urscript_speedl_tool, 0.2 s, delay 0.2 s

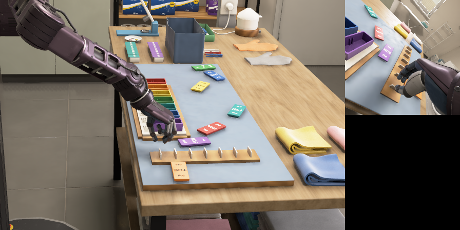R 4 693 1394, 0 100 0, 100 0 5, 12, tips 13 27 104, 20 51 105, 5 52 105, -8 34 56, -18 33 50. Base. Camera 773, 2 41 91, 100 -5 0

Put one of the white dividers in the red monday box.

speedl(in_tool([-0.002, -0.001, 0.003, 0.01, 0.01, -0.02]), a=5)
rq_move(210)
set_thumb([0.000, 0.000, 0.000])
set_index([0.000, 0.000, 0.000])
set_middle([0.000, 0.000, 0.000])
set_ring([0.000, 0.000, 0.000])
set_little([0.000, 0.000, 0.000])
set_base([0.000, 0.000, 0.00])
